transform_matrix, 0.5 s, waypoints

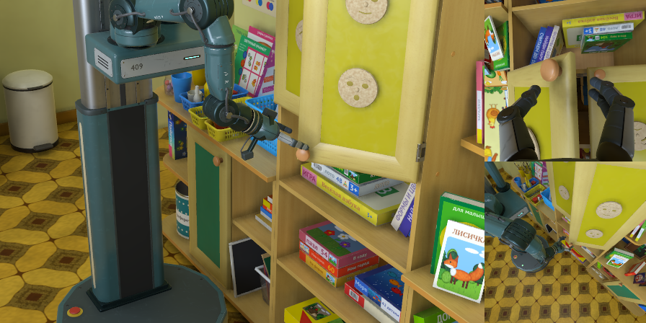R 461 226 940, 6 86 -50, -100 7 0, 69, tips 0 -43 122, 10 41 123, -10 41 123. Camera 1859 -772 1704, -77 47 -43, 52 86 1
matrix: -0.034 -0.998 0.057 0.461 -0.498 0.067 0.864 0.226 -0.866 0.001 -0.500 0.940; gripper: 0.069; thumb: 0.000 -0.043 0.122; index: 0.010 0.041 0.123; middle: -0.010 0.041 0.123

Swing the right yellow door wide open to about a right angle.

matrix: -0.215 -0.907 0.361 0.455 -0.454 0.420 0.786 0.253 -0.865 0.005 -0.502 0.945
